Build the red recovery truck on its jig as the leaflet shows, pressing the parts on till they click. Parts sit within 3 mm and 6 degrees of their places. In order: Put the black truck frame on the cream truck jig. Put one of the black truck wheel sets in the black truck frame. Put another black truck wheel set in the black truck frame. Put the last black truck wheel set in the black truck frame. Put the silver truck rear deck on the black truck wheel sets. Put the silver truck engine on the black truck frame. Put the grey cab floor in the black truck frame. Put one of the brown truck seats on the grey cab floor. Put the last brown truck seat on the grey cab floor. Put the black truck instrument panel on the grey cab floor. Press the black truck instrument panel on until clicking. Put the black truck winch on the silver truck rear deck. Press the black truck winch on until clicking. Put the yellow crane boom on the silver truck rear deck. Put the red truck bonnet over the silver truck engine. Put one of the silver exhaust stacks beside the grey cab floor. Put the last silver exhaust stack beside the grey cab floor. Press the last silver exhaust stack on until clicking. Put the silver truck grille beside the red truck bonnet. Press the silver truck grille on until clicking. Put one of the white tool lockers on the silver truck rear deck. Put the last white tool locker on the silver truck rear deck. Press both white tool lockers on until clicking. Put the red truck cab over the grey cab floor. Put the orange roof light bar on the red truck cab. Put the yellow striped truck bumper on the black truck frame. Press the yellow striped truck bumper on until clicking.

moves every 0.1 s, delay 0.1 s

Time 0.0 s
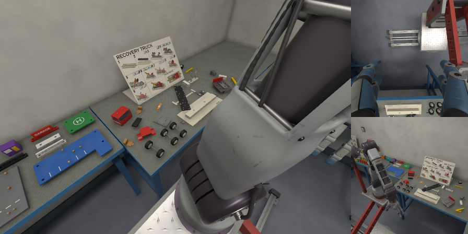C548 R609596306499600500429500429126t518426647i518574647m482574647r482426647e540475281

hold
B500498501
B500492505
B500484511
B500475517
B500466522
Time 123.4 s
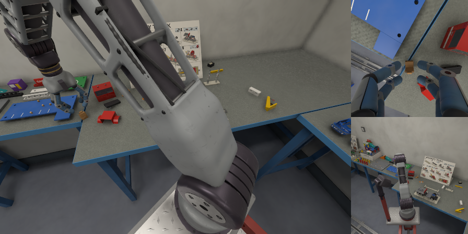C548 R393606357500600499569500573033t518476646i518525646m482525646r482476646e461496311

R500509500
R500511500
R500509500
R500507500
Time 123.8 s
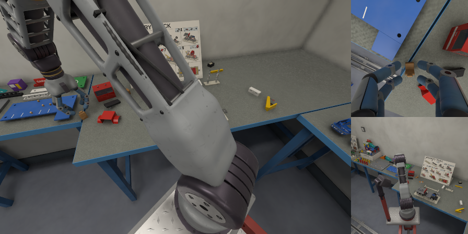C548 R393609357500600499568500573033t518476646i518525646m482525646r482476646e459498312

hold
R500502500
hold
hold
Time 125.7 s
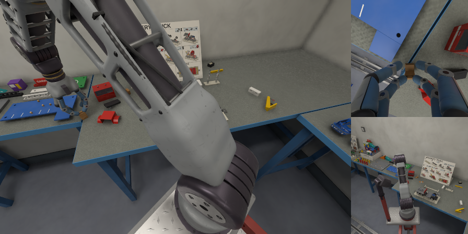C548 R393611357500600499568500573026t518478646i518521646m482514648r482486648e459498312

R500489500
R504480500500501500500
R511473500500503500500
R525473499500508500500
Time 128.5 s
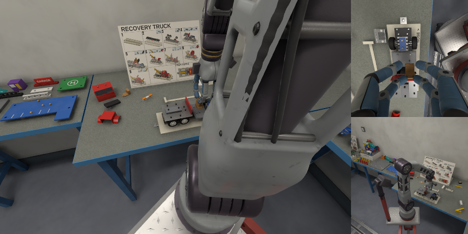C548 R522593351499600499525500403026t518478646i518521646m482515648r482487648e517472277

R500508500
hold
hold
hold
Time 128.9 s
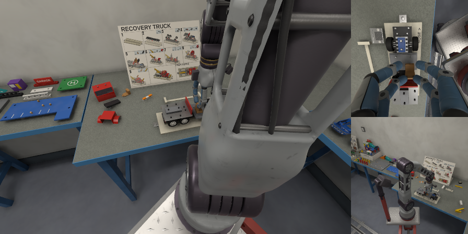C548 R522597351499600500525500403026t518478646i518521646m482515648r482487648e517472281

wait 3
R499501500499500499500
R499503501499500498500
R499506501
R500507500
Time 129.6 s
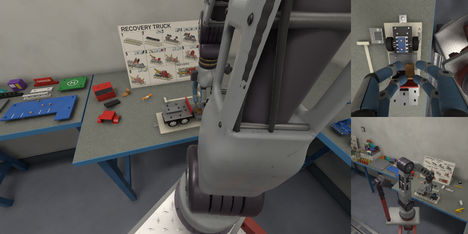C548 R522598351501600499525499403026t518478646i518521646m482515648r482487648e517472281

R500506500
R500504500
hold
hold
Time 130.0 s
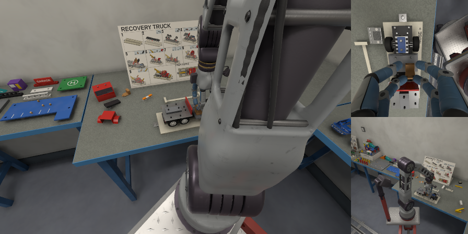C548 R522600351501600499525498403026t518478646i518521646m482515648r482487648e517472284

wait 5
R500502500
R500504500
R500505500
R500507500
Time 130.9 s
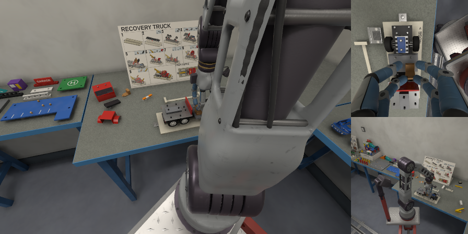C548 R522600351501600499525499403026t518478646i518521646m482516648r482487647e518472284

R500508500
R500508500r500501500
R500508499m500498500
hold
hold
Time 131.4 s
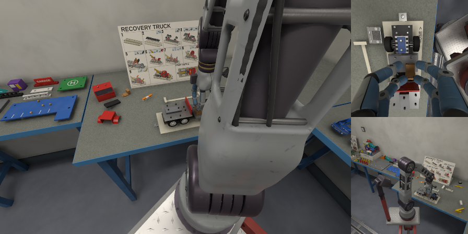C548 R522601352500600499525499403026t518478646i518521646m482516648r482488647e518472285

R500505499
R500502499
hold
hold
Rm500502500r500495500
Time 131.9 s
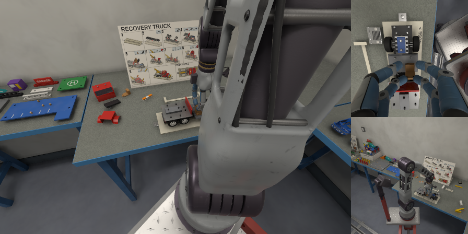C548 R522600351501600499525499403026t518478646i518521646m482516648r482487647e518472284

Rm500504500r500496499
R499502500m500505500
Rm500507501r500495500
Rm500507502
Rm500504502r500499501
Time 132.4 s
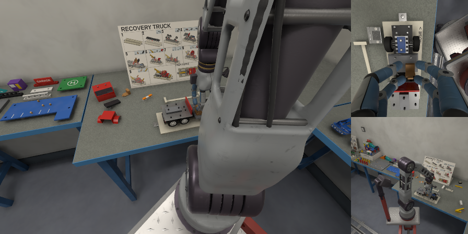C548 R522601351501600499525498403026t518478646i518521646m482518647r482483646e518472284

Rm500499500
Rr500500501
Rm500497498r500499499
Rr500499499
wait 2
R499492501t500499500i500502500m500503499r500496500
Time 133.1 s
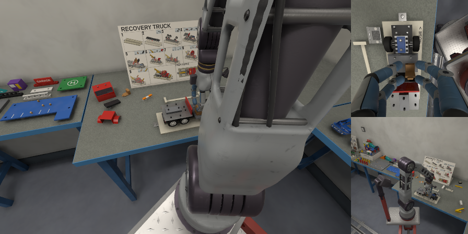C548 R522601351501600499525498403026t518478646i518521646m482520647r482481646e518472284

R496485502499499500500t500496500i500505500m500506499r500494500
R486481507499498501500m500506500
R474484514498496502500
R461489520497494503500r500498500
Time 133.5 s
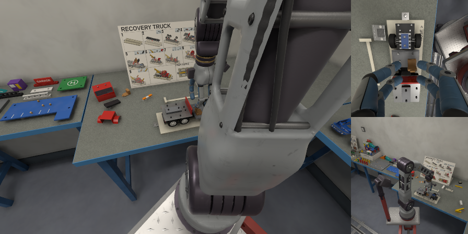C548 R518595353500600498527498404034t518475646i518525646m482524646r482476646e517472282

R451493525497493504500
R445496528496492505500
R442498530496490506500
R441500531496489506500
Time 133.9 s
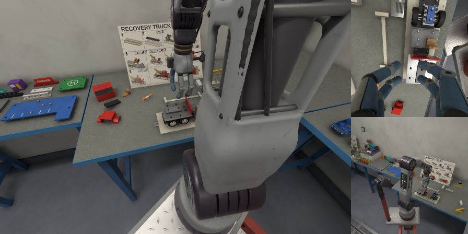C548 R498592363496600493537494407035t518475646i518526646m482525647r482475646e514473291

R441500530496489507500
R441501530496489507500
R441501531496489508500
R441502531497490508500
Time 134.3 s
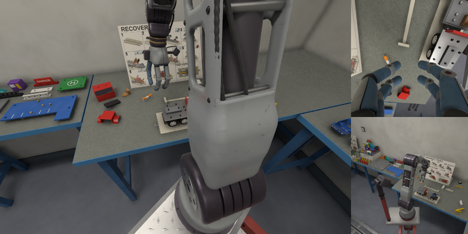C548 R475592375490598486552493415035t518475646i518526646m482525647r482474646e507478307

R441503530497490508500
R441506530497490508500
R443511530497490508500
R449519527498491507500
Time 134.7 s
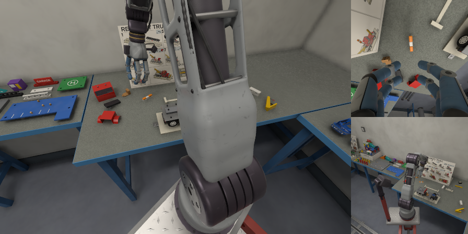C548 R451594387482596479564495423035t518474646i518526646m482525647r482474646e496486323

R455527523499493506500
R468533516499494505500
R479534511499496504500
R490528505500498503500
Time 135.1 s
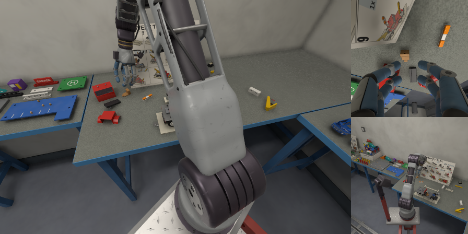C548 R435604395478594475572498430035t518474646i518526646m482525647r482474646e486499336

R494520501500499502500
R499511499
hold
hold
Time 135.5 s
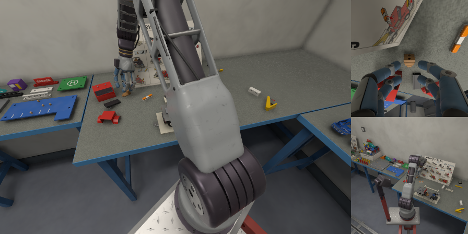C548 R432612396477594474573499432035t518474646i518526646m482525647r482474646e483503341

hold
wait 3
R499501500500502500500
R499502500500503500500
R499506499
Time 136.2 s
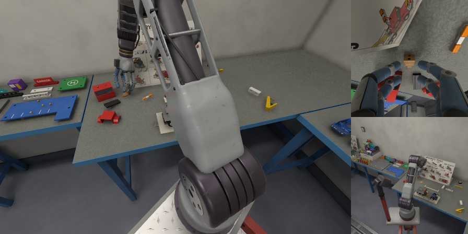C548 R432612396476594475572499430035t518474646i518526646m482525647r482474646e483503341

R499509498500501500500
R498510498
R498509498
R499507499
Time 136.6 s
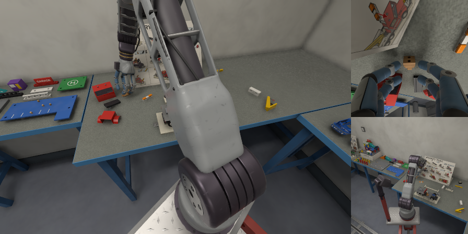C548 R432615396476594475571499429035t518474646i518526646m482525647r482474646e483504341

R500504499
hold
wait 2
Rt500510500i500495501
hold
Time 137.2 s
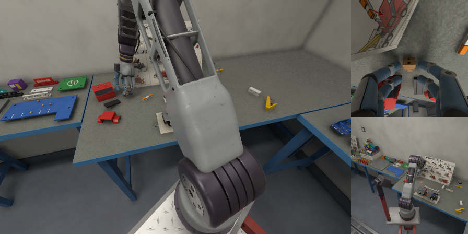C548 R432617395476594475571499429035t518474646i518526646m482525647r482474646e482505342

Rt500509500i500494501
Ri500493500
Rt500505500i500493500
Rt500507499i500492499
Rt500510499
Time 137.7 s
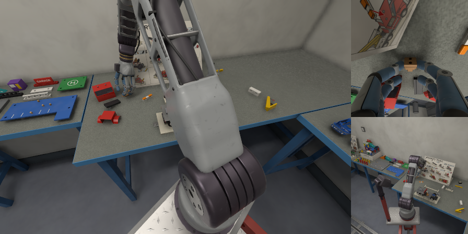C548 R432616395476594475571499429022t518483647i518522648m482525647r482474646e482505342

R500501500t500511497i500492498
Rt500511496
Rt500511494
hold
hold
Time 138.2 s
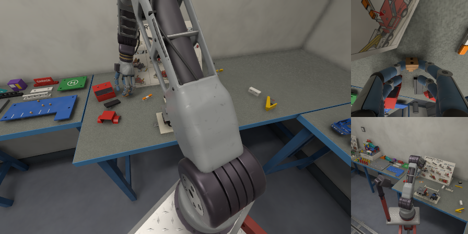C548 R432616395476594475571499429021t518487646i518524649m482525647r482474646e482505342

hold
R500494500
R500485500
R500476499501496500500
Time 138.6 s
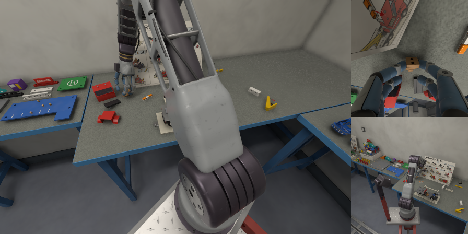C548 R432615395476594475571499429021t518488646i518525649m482525647r482474646e482504341

R501474497502491499500
R503483491503479497500
R505496486503468495500
R505504483502459494500
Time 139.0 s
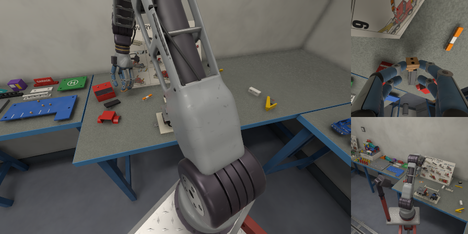C548 R433607393483595474583499445021t518488645i518525649m482525647r482474646e483501338

R506504481501457495500
R506504481498458495500
R506503482496461495500
R505503485495466496500
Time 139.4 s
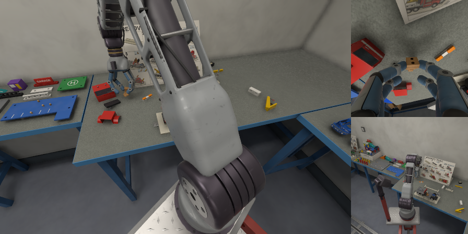C548 R436609386506595471600493500021t518488645i518525649m482525647r482474646e477502335

R505503487495473497500
R503508491497484498500
R501512495498493499500
R500509499
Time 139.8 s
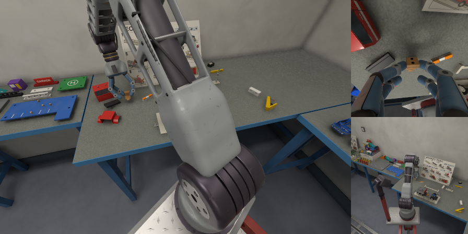C548 R438611381519593470594491532021t518488645i518525649m482525647r482474646e473503334

R500504500
hold
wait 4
R500502500
R500505500499500500500
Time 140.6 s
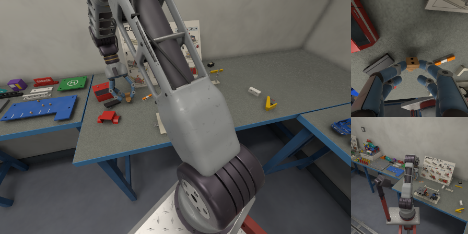C548 R438613381519593469594491533021t518488645i518525649m482525647r482474646e472504335

R500509500
R500509501
R500507500
R500504500
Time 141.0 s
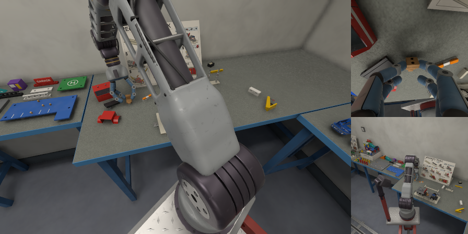C548 R438616381520593468594491533021t518488645i518525649m482525647r482474646e472506336

R500502500
R500501500
hold
hold
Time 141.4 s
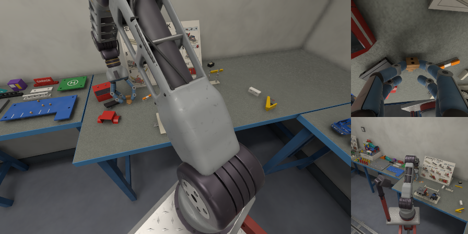C548 R438616381519593468594491533021t518488645i518525649m482525647r482474646e471506337

Rt500489500i500503498
Rt500491499i500505499
Rt500493498i500505498
Rt500492500i500501498
Rt500495501i500497498
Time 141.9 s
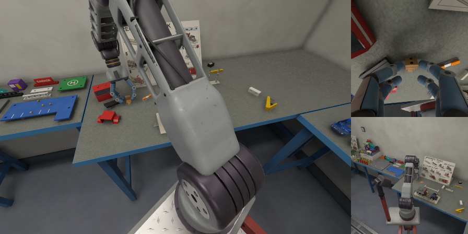C548 R438617381519593468594491533032t518480644i518529648m482525647r482474646e471506337

Rt500497502i500496499
Ri500497500
hold
Rt500500501
hold
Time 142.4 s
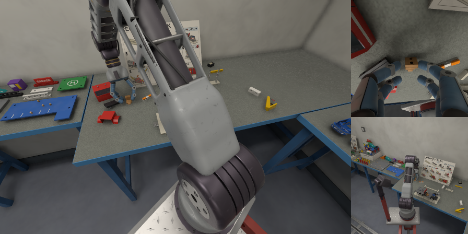C548 R438617381519593468594491533033t518476646i518525646m482525647r482474646e471506337

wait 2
R499493501t500499500i500501500
R499487502501500500500
R499485503507500503500
R500488502513500506500
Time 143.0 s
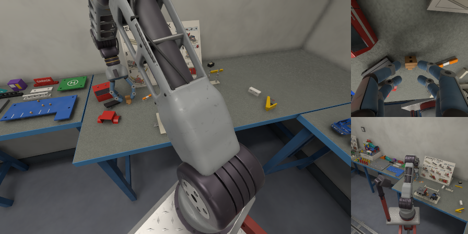C548 R438614381519593469594491533034t518475647i518525646m482525647r482474646e472505336

R501491502520500509500
R501494503524500510500
R502495504528500512500
R503495504530500513500
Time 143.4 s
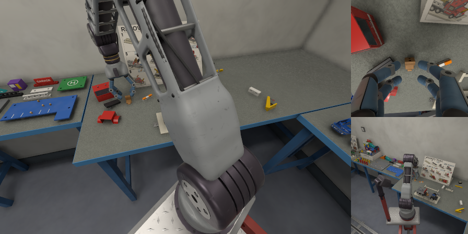C548 R438611383509599492595493531035t518475647i518526646m482525647r482474646e478494326

R503495503528500513500
R502495502524500511500
R501498502518500508500
R500500501511500505500
